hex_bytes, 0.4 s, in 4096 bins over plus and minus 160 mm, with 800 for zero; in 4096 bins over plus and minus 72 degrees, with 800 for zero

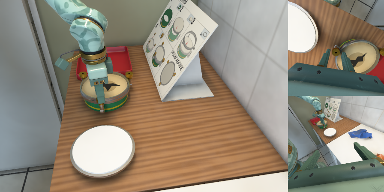R -209 228 -40, 36 47 81, 93 -11 -35, 110. L -130 418 538, 1 100 1, -31 0 95, 36. Base. Camera 504, 0 62 79, 100 0 0

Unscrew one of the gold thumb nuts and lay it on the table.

8008008008008008000008037FF867800800800AC1800800800
